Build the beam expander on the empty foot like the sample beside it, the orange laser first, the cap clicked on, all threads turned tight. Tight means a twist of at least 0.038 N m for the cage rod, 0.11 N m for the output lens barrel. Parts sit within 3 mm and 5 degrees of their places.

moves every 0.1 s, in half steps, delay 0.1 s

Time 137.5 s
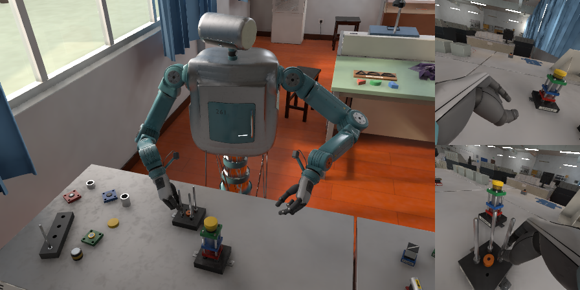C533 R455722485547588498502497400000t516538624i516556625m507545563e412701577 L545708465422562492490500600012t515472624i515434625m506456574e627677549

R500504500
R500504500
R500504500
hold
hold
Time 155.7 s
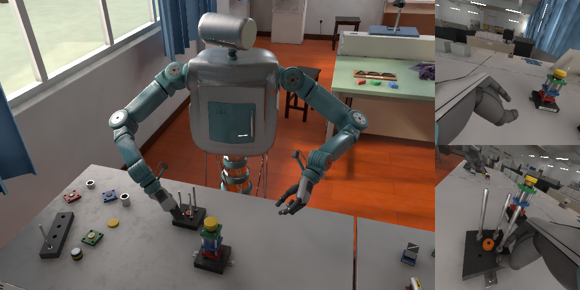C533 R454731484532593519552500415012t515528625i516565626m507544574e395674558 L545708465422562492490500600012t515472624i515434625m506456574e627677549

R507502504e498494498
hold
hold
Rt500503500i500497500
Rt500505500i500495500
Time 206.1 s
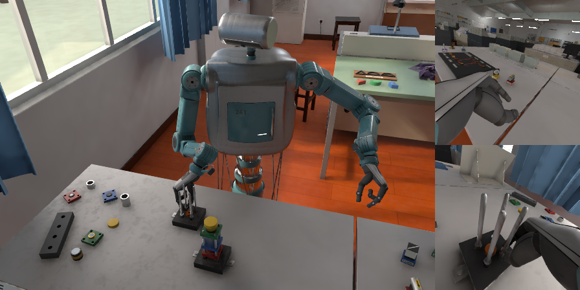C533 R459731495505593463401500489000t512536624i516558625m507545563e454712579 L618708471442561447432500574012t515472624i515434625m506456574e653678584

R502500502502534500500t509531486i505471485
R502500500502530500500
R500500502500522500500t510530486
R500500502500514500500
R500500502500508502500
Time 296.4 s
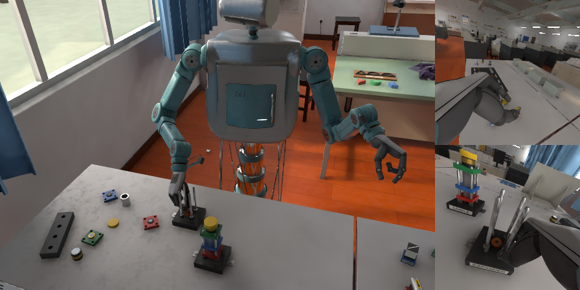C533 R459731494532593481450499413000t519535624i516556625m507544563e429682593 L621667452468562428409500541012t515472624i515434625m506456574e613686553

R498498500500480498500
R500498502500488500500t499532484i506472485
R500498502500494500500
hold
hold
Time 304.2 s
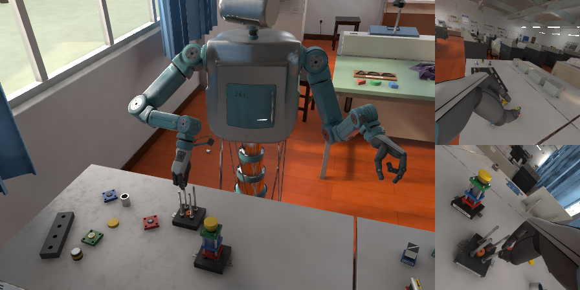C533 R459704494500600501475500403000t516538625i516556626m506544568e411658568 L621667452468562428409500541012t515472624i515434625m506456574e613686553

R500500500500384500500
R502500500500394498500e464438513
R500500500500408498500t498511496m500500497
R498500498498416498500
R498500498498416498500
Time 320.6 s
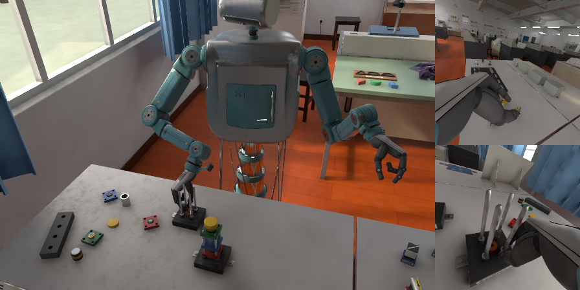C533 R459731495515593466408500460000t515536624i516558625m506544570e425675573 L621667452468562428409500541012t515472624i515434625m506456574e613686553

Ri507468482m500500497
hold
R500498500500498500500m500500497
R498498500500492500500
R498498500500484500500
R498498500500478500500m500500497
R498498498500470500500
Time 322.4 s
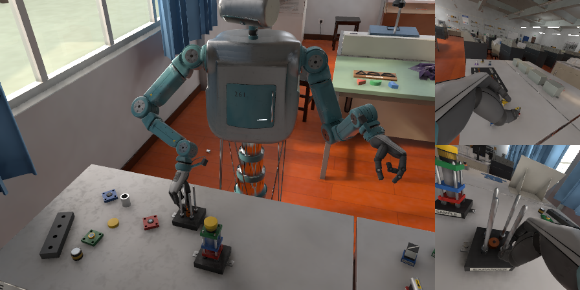C533 R459731495527593474431500428000t517536624i516558625m506545563e415667577 L621667452468562428409500541012t515472624i515434625m506456574e613686553

R500498498500484500500
R501498496500478500500
R501498496500472500500
R501498496500468500500
R501498496500468498500
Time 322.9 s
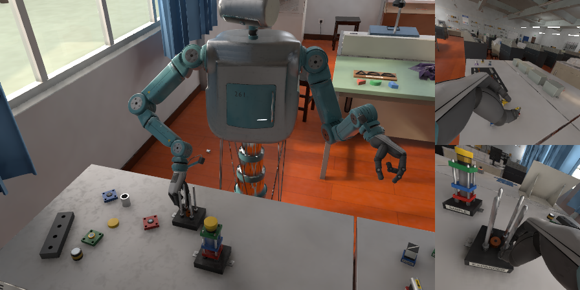C533 R459731495531593481447500415000t516536624i516558625m506545563e411662577 L621667452468562428409500541012t515472624i515434625m506456574e613686553

R500498498500472498500
R498498498500480500500
R500500498500488500500
hold
hold
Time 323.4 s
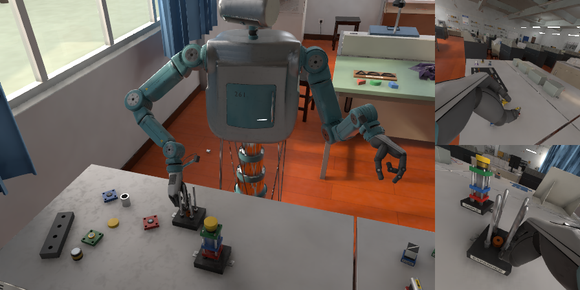C533 R459731495535593486462500408000t515537624i516558625m506545563e409659577 L621667452468562428409500541012t515472624i515434625m506456574e613686553

Rt503527488i505475488
Rt501510497i502491497
R500498500500500500500t500499500i500501500
Rt500499500i500501500
Rt500498500i499501500
Rt501498500i500501500
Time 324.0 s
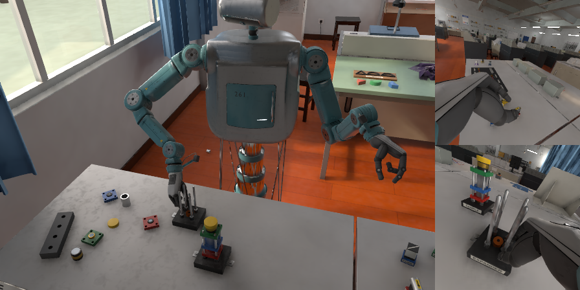C533 R459731495535593486462500407004t514534624i516561625m506545563e409659577 L621667452468562428409500541012t515472624i515434625m506456574e613686553

Rt501494500i500504500m500500502
Ri500505500
R500502500t500496500m500499507
Rt500499500i500501500m500499504
Rm500499507
Rm500500505
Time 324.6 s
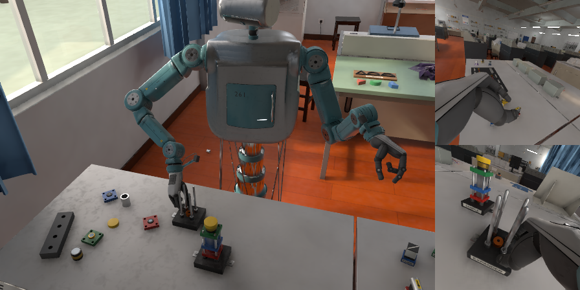C533 R459731495535593486462500408011t515529624i516566625m506544568e409659577 L621667452468562428409500541012t515472624i515434625m506456574e613686553

R500498500t500501500i500498500m500500506
R500488500t500504499i500497499m500500503
R498476502t500502500i500499500
R498456502t500502500i500499500
R498438500t500505499i500496499m500500499e480466500
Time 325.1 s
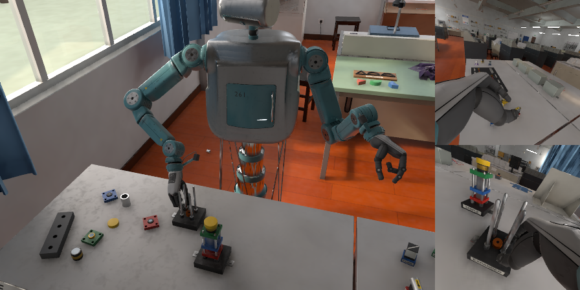C533 R459728495535593486462500408008t515531624i516563625m507543574e407657577 L621667452468562428409500541012t515472624i515434625m506456574e613686553

R500432500t500501500i500499500m499500500e478462497
R500432500t500502500i500499500
R502432500t500504499i500496499m500500499
R502434498t500499500i499501500m500500501
R502452498501502504500t500503499i500497499m500500499
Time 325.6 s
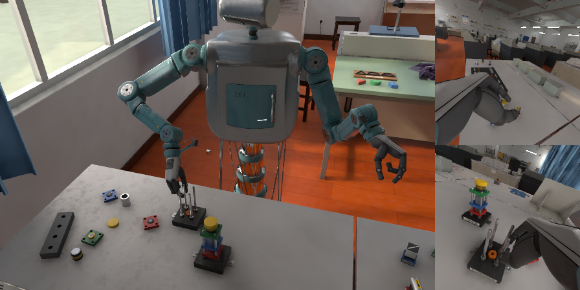C533 R459709495535593486462500408002t515535624i516560624m506543573e403648577 L621667452468562428409500541012t515472624i515434625m506456574e613686552

R502472498504504509500t500497501i500502501m500500501
R504488499507508516500t500501500i500499500
R505496497510512521500t500505499i500496499m500500498
R507500497513514525500t500498501i500501501m500500501
R507500497514516528500t500497501m500500501
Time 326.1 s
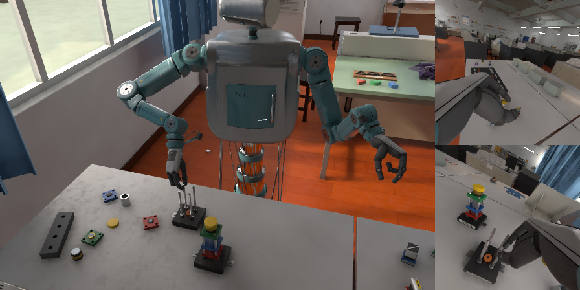C533 R459704495522597489455500411000t515536623i516559624m506543573e406650570 L621667452468562428409500541012t515472624i515434625m506456574e613686552

R505498497514516528500t500495501
R504498499513512523500t500498500e532508450
R502500498511508517500
R502500500506506510500
R502500500
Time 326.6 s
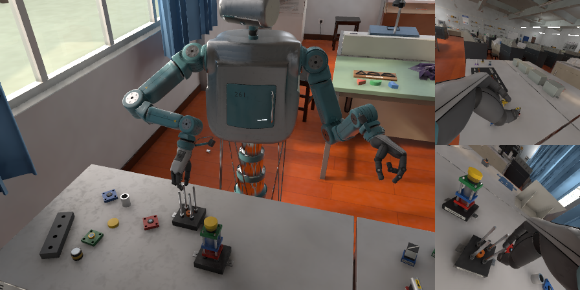C533 R459704494501600499446500416006t515532624i516562626m506543574e413653559 L621667452468562428409500541012t515472624i515434625m506456574e613686553

hold
R500500500502500500500
hold
hold
hold
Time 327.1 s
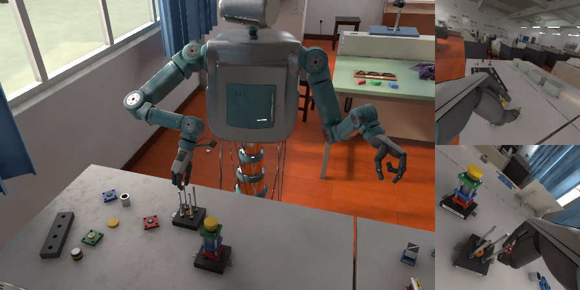C533 R459704495500600500445500416006t515532624i516562626m506543574e413653559 L621667452468562428409500541012t515472624i515434625m506456574e613686553

R498502498
Rt500503500i500496500
Rt500505500i500494500
R500502500i500493499
Rt500504500i501493499
Rt500499500i501495500
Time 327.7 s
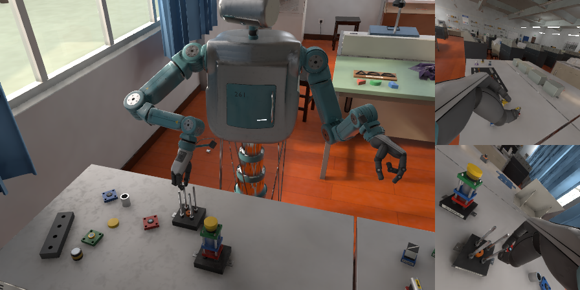C533 R459704494500600500445500416000t515536624i516556626m506543574e413653559 L621667452468562428409500541012t515472624i515434625m506456574e613686553

R500500500t500504499i501495499m500500499
Rt501508497i502492496m500500497
Rt501512496i502489495
Rm500500497
Ri501489496m500500497
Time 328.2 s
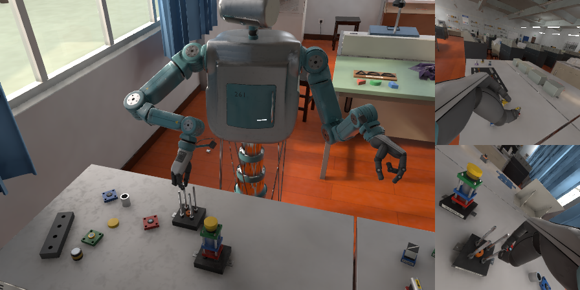C533 R459705494500600500445500416000t515537624i517555625m506543572e414653559 L621667452468562428409500541012t515472624i515434625m506456574e613686553

R500498500498492500500t501507498i501492497m500500497
R500500500500450500500t500504499i500495499m500500497
R500500500500408500500m500500497
R500500500500388500500t501505499m500500497
R500500500500386500500t501507498i502492497e457436536
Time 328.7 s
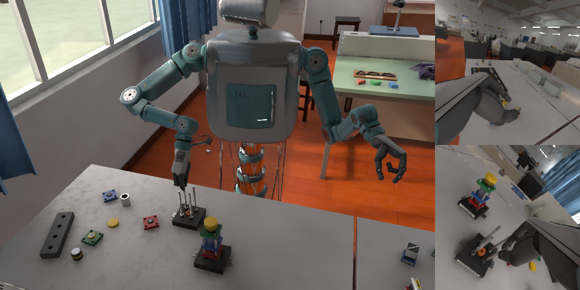C533 R459705494500600500486500401000t515537624i516556626m506544567e406646567 L621667452468562428409500541012t515472624i515434625m506456574e613686553

R500500500500398498500t501508498i502490497m500501498
R500500500500414498500t501509497i502489496m500501498
R498500500498424498500t500510497i501488496m500501498
R498500500498426500500m500501498
R498500500500426500500
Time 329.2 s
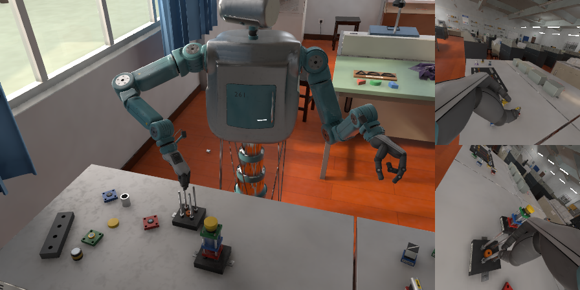C533 R459704494500600500564500423000t516537624i516555626m506545564e402636567 L621667452468562428409500541012t515472624i515434625m506456574e613686552

R500500500502424500500i502488495
R500500498500440500500
R500500500500468500500
hold
hold
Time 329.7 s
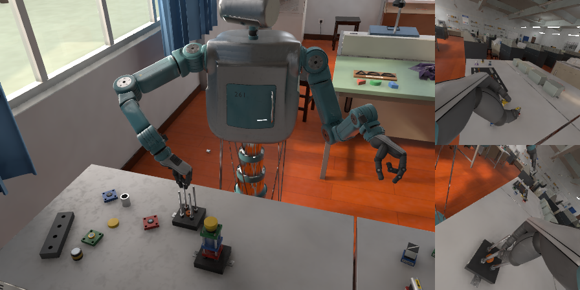C533 R459704494500600500592500461000t516537624i516555626m506545563e405638562 L621667452468562428409500541012t515472624i515434625m506456574e613686552

hold
R500500500500454500500
R500500500500408500500
R500500498500386500500
R500500500500382500500
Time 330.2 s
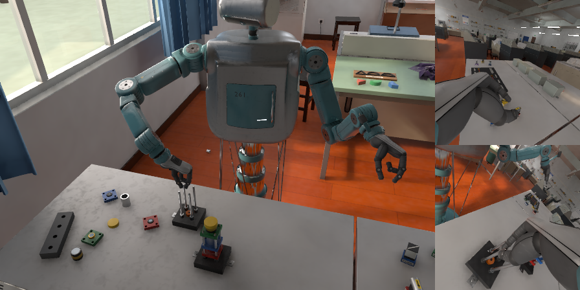C533 R459704494500600500600500502000t516537624i516555626m506545563e412641552 L621667452468562428409500541012t515472624i515434625m506456574e613686552

R500500500500380500500
R500500500500380502500e584488418
R500500500500378502500
R500498500500384502500
R500498500502424502500
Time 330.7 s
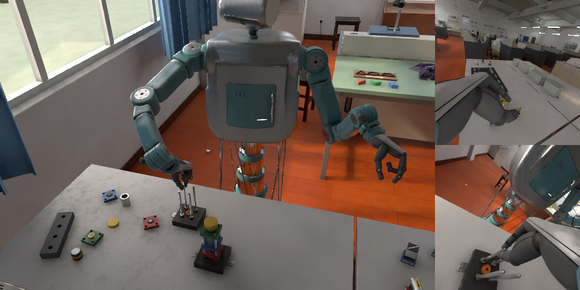C533 R460704494501600500545499589000t516537624i516555625m506545563e432639533 L621667452468562428409500541012t515472624i515434625m506456574e613686553

R500500500501468504500
hold
hold
Rt500508497i502491497m500500499
Rt500503499i501496499
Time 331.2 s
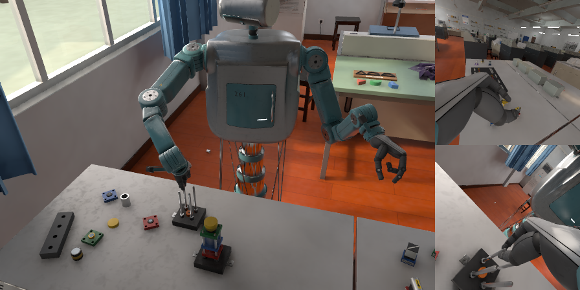C533 R460704494500600501523499597000t516537624i516555625m506545563e434639532 L621667452468562428409500541012t515472624i515434625m506456574e613686553

Rt500499500i500501500m500500501
Rt500499500m500500501
Rt500498500i499502500
Rt500498500i499502500
Rt500496500i499504500
Rt500497500
Rm500500502
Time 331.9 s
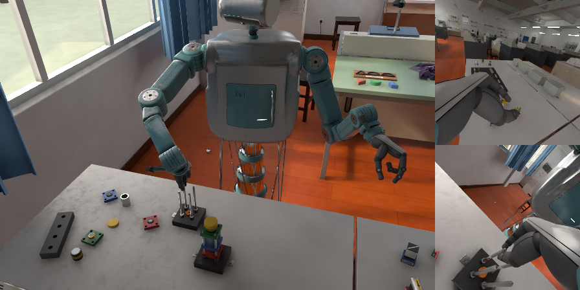C533 R460704494500600501523500597004t516533624i516559626m506546564e434639532 L621667452468562428409500541012t515472624i515434625m506456574e613686553

Rm500498506
R500500500500506500500m500499505
R500500500498540500500t499500500m500497505e477498511
R500500500498582500500m500499504
R498500500500604498500m500499504
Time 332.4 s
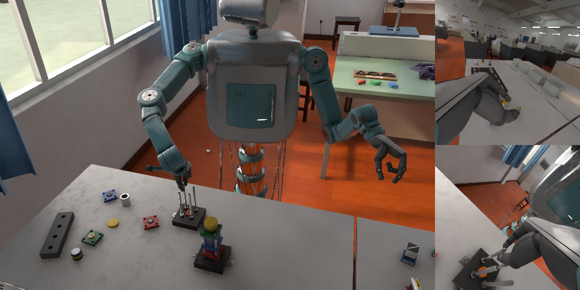C533 R460704494499600500541501591005t515532624i515561626m506543570e430639535 L621667452468562428409500541012t515472624i515434625m506456574e613686553

R498500500500610498500e427508560
R500500498500610498500
R500498500500610498500m500501502
R498498500500612500500e430494583
R498500500498610500500
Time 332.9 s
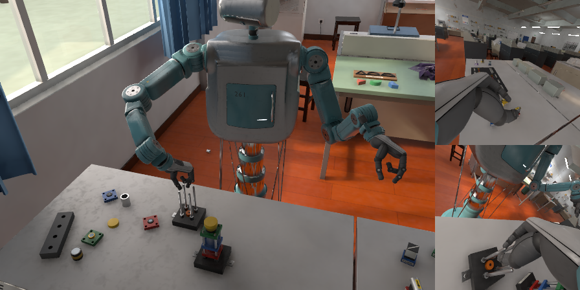C533 R459704494499600501599500515005t515532624i515561626m507543574e411640553 L621667452468562428409500541012t515472624i515434625m506456574e613686553

R500500500498600498500
R500500502498592498500
R500500502498586500500
R502500502500580498500
R504498501500578498500e492514527
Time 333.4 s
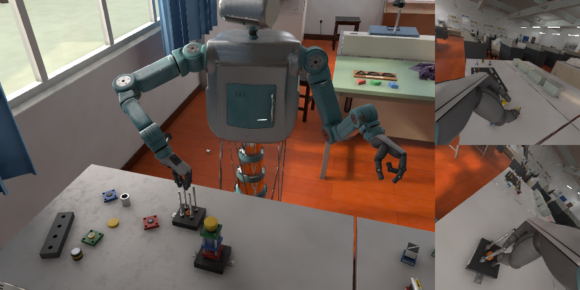C533 R459704494499600500576501435006t515532624i515561626m507544575e402636567 L621667452468562428409500541012t515472624i515434625m506456574e613686553

R502500500500582500500
R500500500500586500500
R498498498498590500500
R498500498498598500500
R498500498498606500500
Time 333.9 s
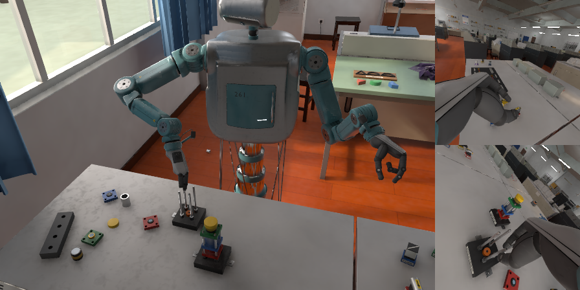C533 R459704494500600501509501400006t515532624i515561626m507544575e405646568 L621667452468562428409500541012t515472624i515434625m506456574e613686552

R498500498498610500500
R500500500500604502500t500503500i500496500e564550441
R500500500502568502500t500505500i501493500
R500500500
Rt500505500i501493499
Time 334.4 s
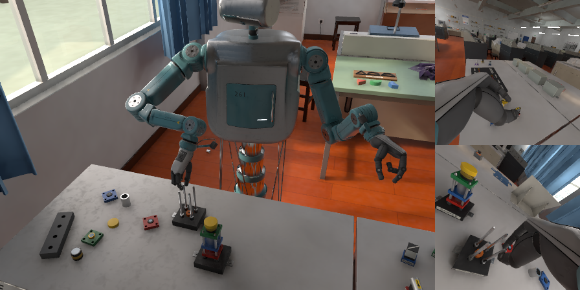C533 R459704494500600499437500422002t515534624i516558626m507544575e416655558 L621667452468562428409500541012t515472624i515434625m506456574e613686553

Rt500501500i500497499
Rt500505498i501493497m500500499
R500502500500500500500t501509497i502489496m500500497
Rt501511496i502488496
Rm500500497
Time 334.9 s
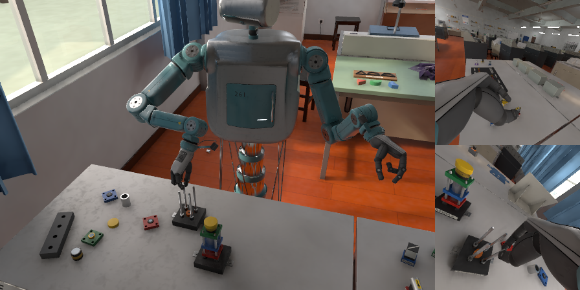C533 R459704494500600500436500424000t515536624i516554626m507544572e416656557 L621667452468562428409500541012t515472624i515434625m506456574e613686553

Rm500500497
R500500500500492500500i502488496m500500497
R500500500500452500500m500500497
R500500500500408500500
R500500502500386500500m500500497
R500502502500384500500e448438548
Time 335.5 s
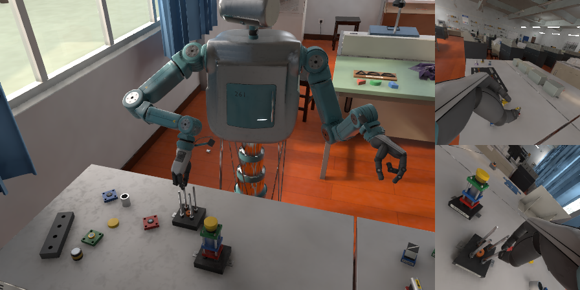C533 R459704494500600500474500403000t515536624i516554626m507544568e407648566 L621667452468562428409500541012t515472624i515434625m506456574e613686553

R502502500500394500500
R502502502500404498500m500500497e477434501
R500502502500412498500e488432481
R496500499500424498500
R496500499500430500500m500501498
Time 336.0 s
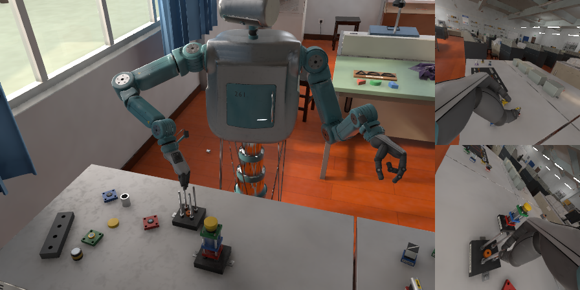C533 R460704494500600500559500419000t515537624i516554626m507544564e402633566 L621667452468562428409500541012t515472624i515434625m506456574e613686553

R498502500500430500500
R498502500502422500500e518504465
R498500500502414500500
R500500500500404500500
R500502500500394500500
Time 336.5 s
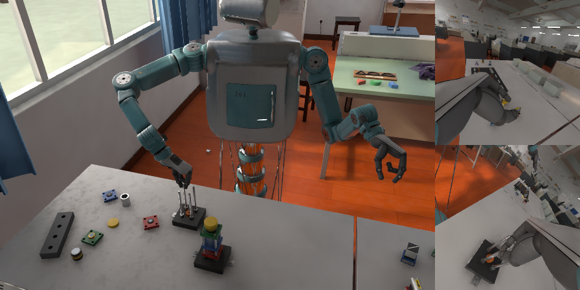C533 R460704494500600500597500477000t516537624i516555626m507545563e407635556 L621667452468562428409500541012t515472624i515434625m506456574e613686553

R500502500502384500500e568510415
R500502500502380502500
R500500500502380502500
R500500500502382502500e586494429
R500500500502382502500
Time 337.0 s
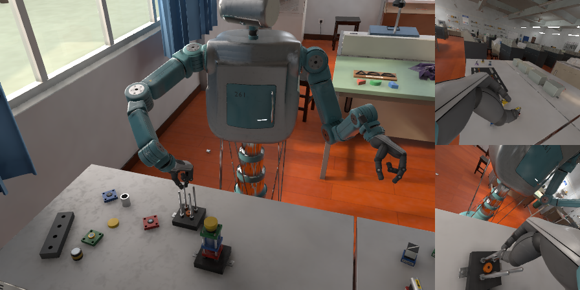C533 R460704494501600500569500572000t516537624i516555626m507545563e427637536 L621667452468562428409500541012t515472624i515434625m506456574e613686553

R500500500500380502500
R500500500500398502500e546488469
R500500498502442502500
R500500498502480502500
hold
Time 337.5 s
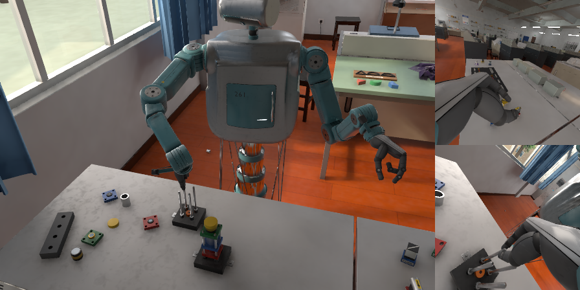C533 R460704495501600501497499600000t516537624i516555626m507545563e437635529 L621667452468562428409500541012t515472624i515434625m506456574e613686553

hold
Rt499506498i501492497
Rt500501500i500499500
Rt500499500i500501500
Rt500498500i500501500
Rt500498500i500502500
Rt500497500
